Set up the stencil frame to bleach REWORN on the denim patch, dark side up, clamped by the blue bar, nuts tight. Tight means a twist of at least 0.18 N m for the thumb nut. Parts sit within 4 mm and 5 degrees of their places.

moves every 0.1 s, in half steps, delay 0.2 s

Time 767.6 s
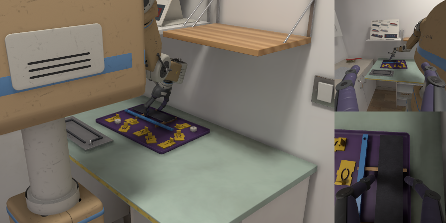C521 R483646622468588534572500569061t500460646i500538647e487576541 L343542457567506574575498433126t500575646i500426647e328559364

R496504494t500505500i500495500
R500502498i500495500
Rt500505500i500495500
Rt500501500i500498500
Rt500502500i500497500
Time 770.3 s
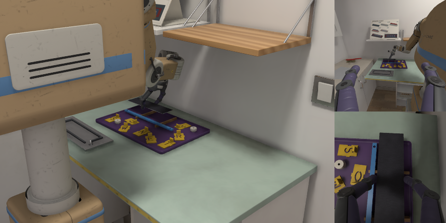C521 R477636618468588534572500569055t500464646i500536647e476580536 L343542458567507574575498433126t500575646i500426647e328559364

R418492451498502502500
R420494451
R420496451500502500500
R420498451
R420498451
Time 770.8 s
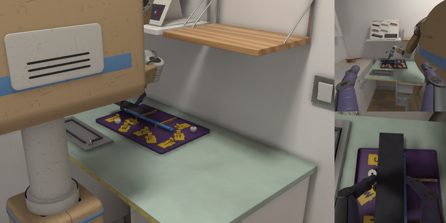C521 R458634607468588534574500568055t500464646i500536647e463584525 L342542457567506574575498433126t500575646i500426647e328559364

R422500451500502502500
R422502451
R424502453
R422504453
R424506455500502502500
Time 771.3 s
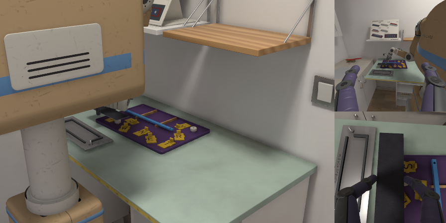C521 R436634594470589535575500566055t500464646i500536647e461588509 L342542457567506574575498433126t500575646i500426647e328559364

R428508455e542506500
R435512460
R455518470
R477518483
R490512492
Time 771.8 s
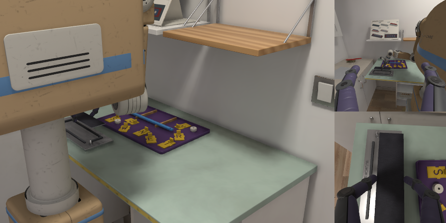C521 R417636582470589535576500565055t500464646i500536647e472590506 L342542457567506574575498433126t500575646i500426647e328559364

hold
R502498500
hold
hold
hold
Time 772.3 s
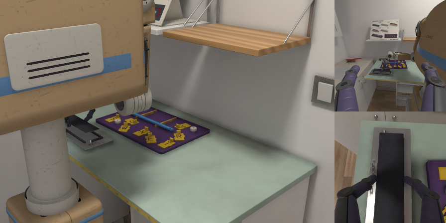C521 R413639580469588535576500565055t500464646i500536647e473590506 L342542457567506574575498433126t500575646i500426647e328559364

hold
R504496502
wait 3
R502508500504502504500
R504516498508502508500
R506518498510500508500
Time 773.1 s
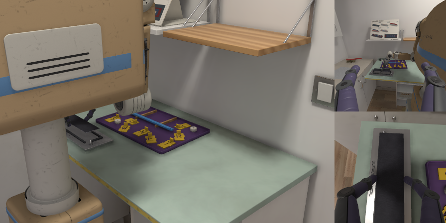C521 R413639581469588536576500565055t500464646i500536647e473590506 L342542457567506574575498433126t500575646i500426647e328559364

R504516498510500508500
R504510498
hold
hold
R502500500
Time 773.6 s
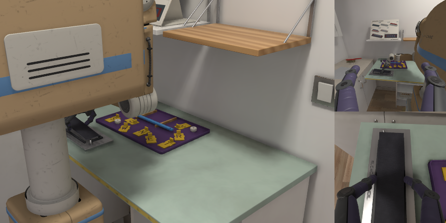C521 R413643580464584541576501565055t500464646i500536647e477591503 L342542457567506574575498433126t500575646i500426647e328559364

R502504498502500500500
R502506498
R504508498
R504506498502500502500
R502498500500500500500
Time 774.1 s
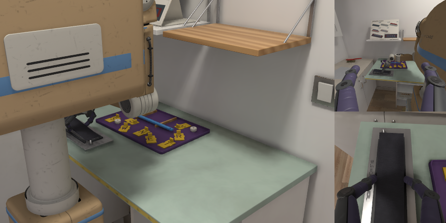C521 R413644580464583542576500565055t500464646i500536647e478591503 L342542457567506574575498433126t500575646i500426647e328559364

hold
hold
hold
hold
hold
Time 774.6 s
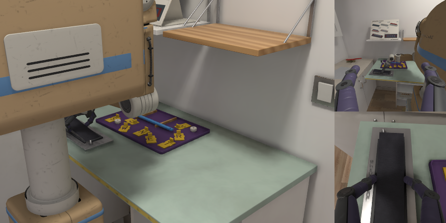C521 R413645580464583542576500565055t500464646i500536647e478591503 L342542457567506574575498433126t500575646i500426647e328559364

Rt500501500i500498499
Ri500499500
Rt500499500i500501500
Rt500497500i500503500
Rt500497500i500503500
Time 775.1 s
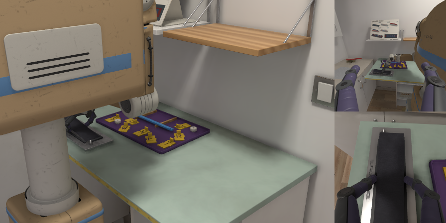C521 R413645580464583542576500565056t500464646i500536646e478591503 L342542457567506574575498433126t500575646i500426647e328559364

hold
R502496500
Rt500499500
hold
hold
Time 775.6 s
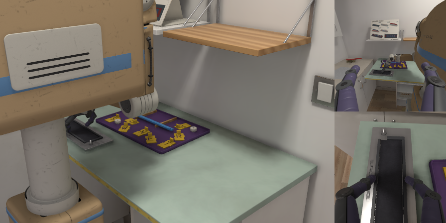C521 R413644580464583542576500565062t500461646i500539647e477591503 L342542457567506574575498433126t500575646i500426647e328559364

hold
hold
R504498498
R506500498
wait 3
R502490500
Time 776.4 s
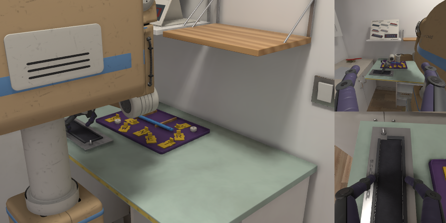C521 R413645580464583542576500565062t500460646i500539647e478591503 L342542457567506574575498433126t500575646i500426647e328559364

R502480500
R502470500
R504464500t500506500i500494500
R504464500t500512500i500488500
R502472500t500512500i500488500
R502474500t500512500i500488500
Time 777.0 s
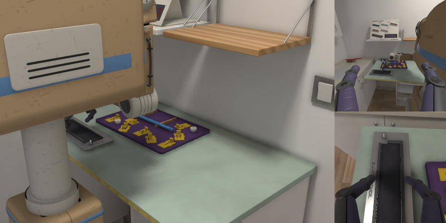C521 R413638580464583542576500565057t500463646i500537647e477591502 L342542457567506574575498433126t500575646i500426647e328559364

R502476500t500512500i500488500
R504484500t500502500i500497500
Rt500502499i500496499
Rt500501500
Rt500504499i500496499
